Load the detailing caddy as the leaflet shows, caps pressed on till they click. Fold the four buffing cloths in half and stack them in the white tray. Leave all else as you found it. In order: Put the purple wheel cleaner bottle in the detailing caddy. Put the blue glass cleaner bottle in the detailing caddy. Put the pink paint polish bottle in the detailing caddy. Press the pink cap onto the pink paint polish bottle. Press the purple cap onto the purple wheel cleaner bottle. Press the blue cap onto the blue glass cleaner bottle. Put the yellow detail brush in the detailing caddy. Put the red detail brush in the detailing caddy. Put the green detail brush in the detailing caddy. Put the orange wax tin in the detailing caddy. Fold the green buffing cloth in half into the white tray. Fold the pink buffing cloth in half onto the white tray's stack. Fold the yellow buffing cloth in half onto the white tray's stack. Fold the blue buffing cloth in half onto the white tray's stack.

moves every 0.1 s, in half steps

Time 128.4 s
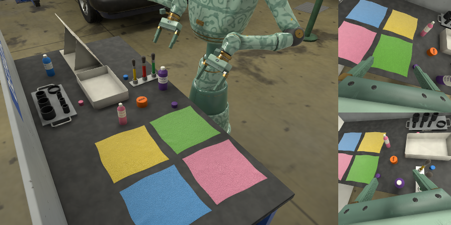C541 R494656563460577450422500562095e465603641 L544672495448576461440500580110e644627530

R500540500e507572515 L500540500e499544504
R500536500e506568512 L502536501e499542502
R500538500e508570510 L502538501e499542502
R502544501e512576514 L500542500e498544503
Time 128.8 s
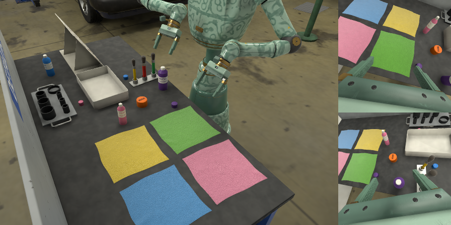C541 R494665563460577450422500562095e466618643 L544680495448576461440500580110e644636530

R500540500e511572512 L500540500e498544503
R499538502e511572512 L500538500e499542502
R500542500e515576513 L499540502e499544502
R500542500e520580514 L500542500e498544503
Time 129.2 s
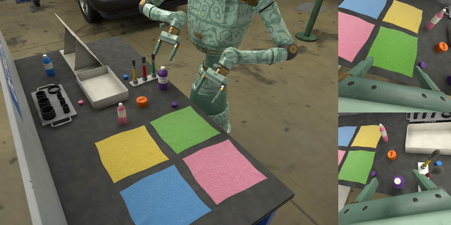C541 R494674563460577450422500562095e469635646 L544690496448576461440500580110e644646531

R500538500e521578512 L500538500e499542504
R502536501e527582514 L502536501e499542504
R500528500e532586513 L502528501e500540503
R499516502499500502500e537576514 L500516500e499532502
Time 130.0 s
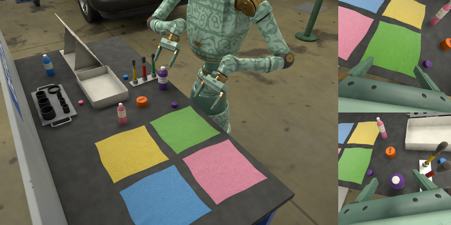C541 R494682563460577450422500562095e479659650 L544698495448576461440500580110e643657532

hold
R498514499
R497530498
R497544498
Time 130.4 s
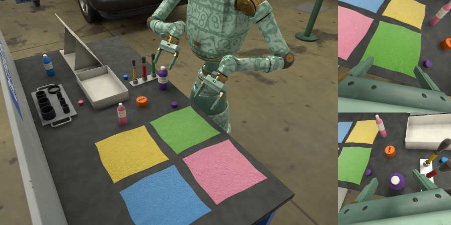C541 R493687562460577450422500562095e479659651 L544698495448576461440500580110e643657532

R496554495
R496560495
R496558495
R495550497e499500502
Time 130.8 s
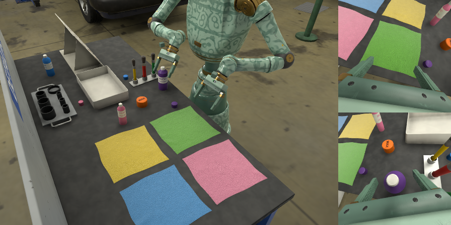C541 R492699561460577450422500562095e480660653 L544698495448576461440500580110e643657532

R497542498e498500499
R497532498
R500522497
R500512500
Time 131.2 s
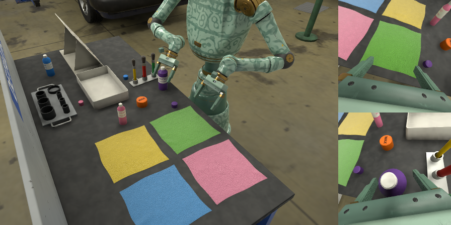C541 R492706561460577450422500562095e480660653 L544698495448576461440500580110e643657532

hold
hold
hold
R500498500500500500494
hold
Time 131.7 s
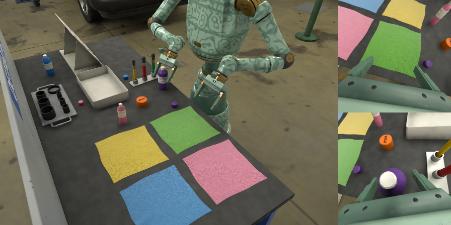C541 R492706561460577450422500562089e480661653 L544698495448576461440500580110e643657532

R502500501500500500494
hold
R500500500500500500494
hold
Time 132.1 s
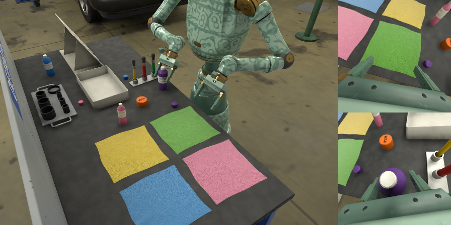C541 R492706561460577450422500562077e480661653 L544698495448576461440500580110e643657532

R500498500500500500494
hold
R500500500500500500494
hold
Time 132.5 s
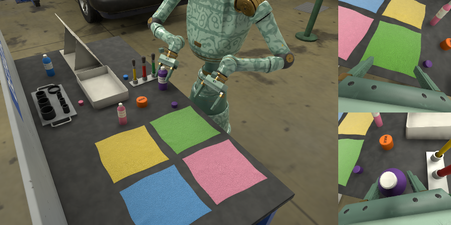C541 R492706561460577450422500562065e480661653 L544698495448576461440500580110e643657532

R500500500500500500494
hold
R502498501500500500494
hold
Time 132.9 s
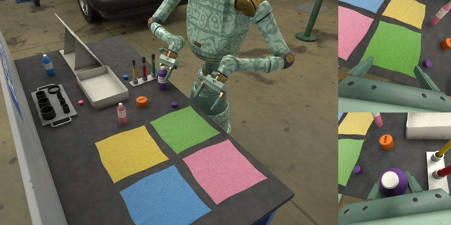C541 R492706561460577450422500562054e480661653 L544698495448576461440500580110e643657532

R500500500500500500494
hold
R499500502500500500494
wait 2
R500480500
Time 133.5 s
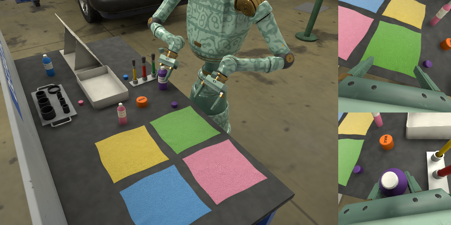C541 R492706561460577450422500562053e480661653 L544698495448576461440500580110e643657532

R500460500
R498438499e491490491
R497424498e489486488
R493416495e490488483
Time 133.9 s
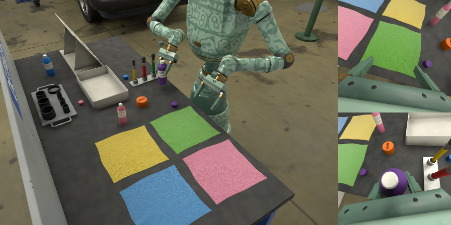C541 R491694561460577450422500562053e479659652 L544698495448576461440500580110e643657532

R492418494499502502500e492490480
R482420495499508502500e497492473
R472422495500514500500e499492470
R461426497500516500500e498490472
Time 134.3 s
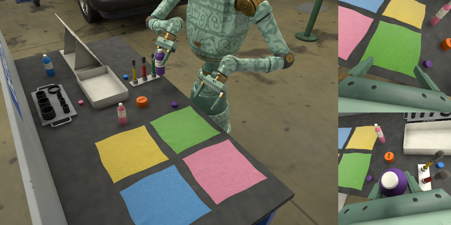C541 R487677559458577452425500566053e478657646 L544698495448576461440500580110e643657532

R451434497499516502500e493486478
R441442500499516502500e486480485
R434448500500514500500
R431454501500514500500
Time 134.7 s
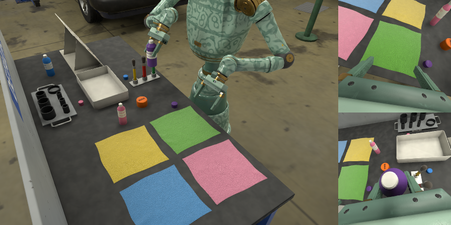C541 R475665559452577457433500574053e475653643 L544698495448576461440500580110e643657532

R431458501499512502500
R436464501499510502500
R447472502500508500500
R460480501500508500500
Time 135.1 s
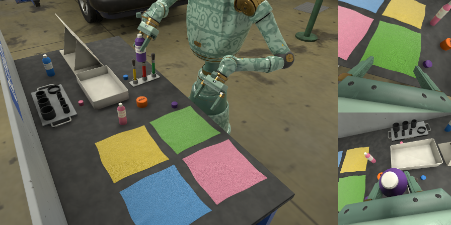C541 R461657559449577461439500579053e471648642 L544698495448576461440500580110e643657532

R470488501
R484492501
hold
hold
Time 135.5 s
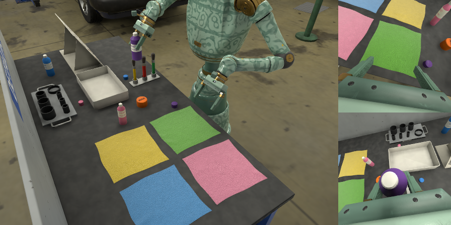C541 R457656559448577462441500580053e470646642 L544698495448576461440500580110e643657532

hold
hold
Re493494503
R503498500e473466508
Re454436514
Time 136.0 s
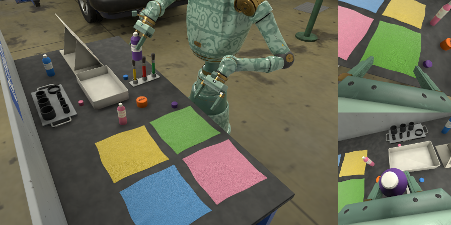C541 R457656559448576462441500580053e467643643 L544698495448576461440500580110e643657532

Re448420515
R502498501e453416511
Re461414507
Re469412503
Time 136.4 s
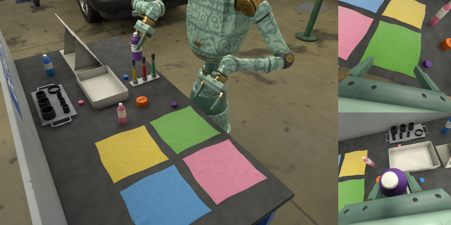C541 R457656559448576462441500581053e457626645 L544698495448576461440500580110e643657532

R502496501e476410500
Re483412496
Re490410490
R503498500e494414491
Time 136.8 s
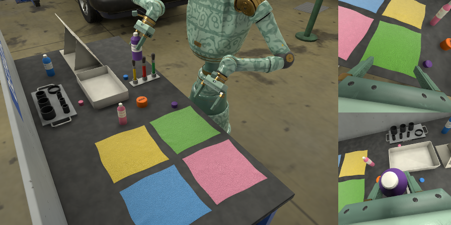C541 R457656559448576462441500581053e453607644 L544698495448576461440500580110e643657532

Re503412482
Re506432485
hold
Re502490497
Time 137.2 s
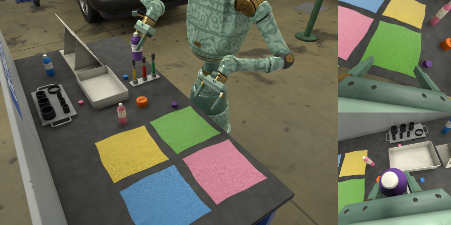C541 R457656559448577462441499581053e454593642 L544698495448576461440500580110e643657532

hold
hold
hold
B500498503
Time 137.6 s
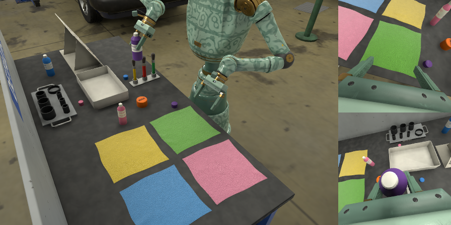C541 R457656559448577462441499581053e454593641 L544698495448576461440500580110e643657532

B500495510
B500491519
B499487527
R500498503 B499483535
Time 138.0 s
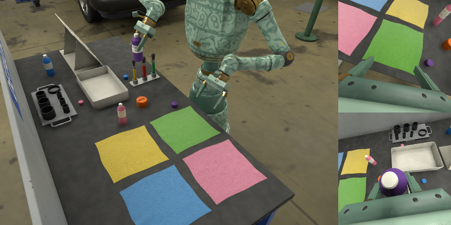C541 R458656556450577460437499577053e451593638 L549698497450576459436500577110e646657539

B500480543
B500477550
B500473557
B500470562
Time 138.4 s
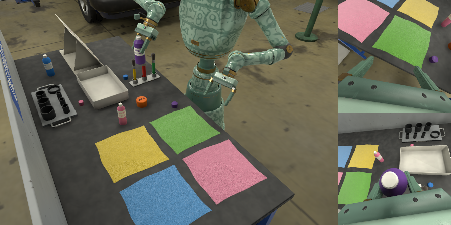C541 R463656547457577453426499567053e443593628 L561698502457576452425500567110e651657558

B500467568
B500465572
B501464575
B501463579
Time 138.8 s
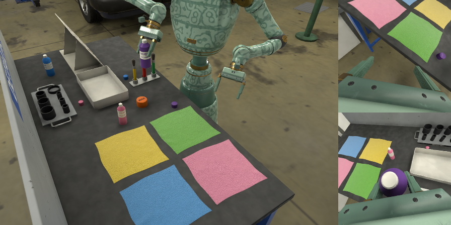C541 R472656537468577444413500550053e435593611 L577698514469576444413500549110e653657588

B501462581
B501461582
B501460583
B500461581
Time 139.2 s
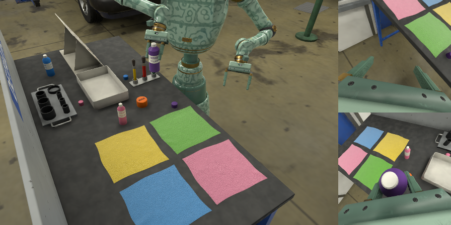C541 R485656527483577438404499526053e431593590 L592698532484576438403500526110e647657622

B500462578
B501463577
B501465574
B500467569
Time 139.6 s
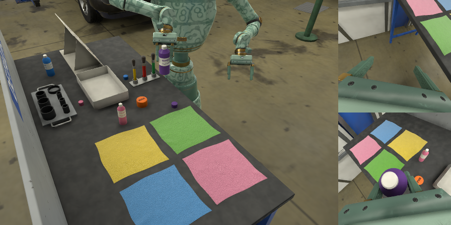C541 R498656521498577436400500503053e431593570 L602698551499576435400500502110e634657651

L500500500 B500469565
B500472558
B500475552
B500478546
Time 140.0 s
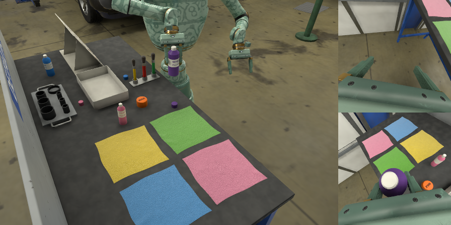C541 R509656519509577436401500485053e435593555 L606698567510576436401500484110e619657672

B500482538
B499486530
B499490522
B500493514
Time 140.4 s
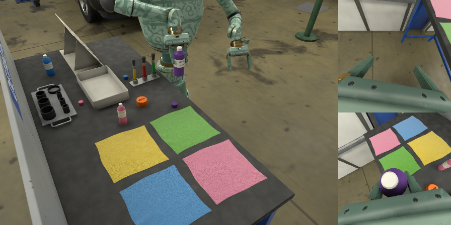C541 R516656519516577438403500475053e438593547 L607698576517576438403500475110e610657681

B500497506
hold
hold
hold
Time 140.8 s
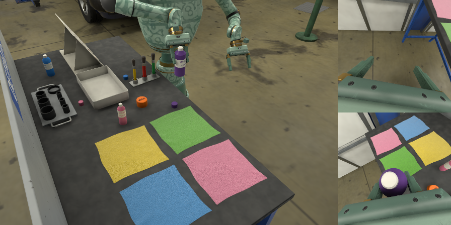C541 R516656519516577438403500474053e438593546 L607698577517576438404500474110e609657682

hold
hold
R477498494500504500500
R452498488500510500500
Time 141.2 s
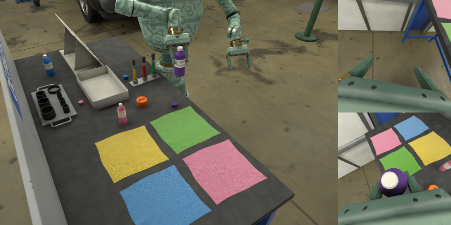C541 R515656518515577438403499475053e437593546 L607698577517576438404500474110e609657682

R428498481500514500500
R410500476500516500500
R404500474500518500500
R404500477500520500500
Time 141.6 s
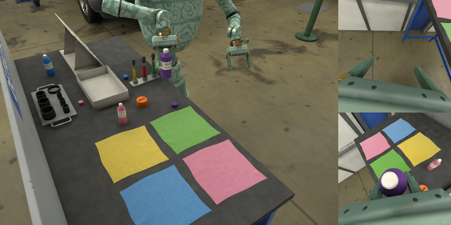C541 R497656513508577436401500487053e422594549 L607698577517576438404500474110e609657682

R404500477500520500500e433498526
R403502478500518500500e438498530
R402502480499518502500
R402500480500520500500
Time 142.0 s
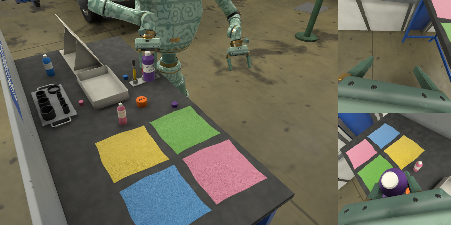C541 R475657508499576436400500501053e407594556 L607698577517576438404500474110e610658682

R402502483500520500500
R402504483500520500500
R403504485500520500500e448504542
R403504485500520500500e453504543
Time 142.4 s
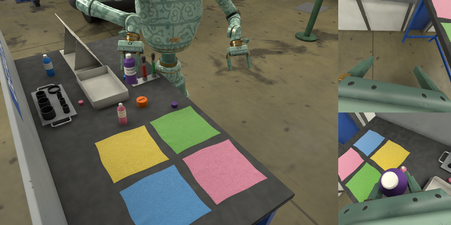C541 R454658504490577437401500516053e395596565 L607698577517576438404500474110e609657682

R403504488500518500500e458506542
R403504488499518502500e461508541
R403502488499520502500e464508541
R402504490500520500500e466506542
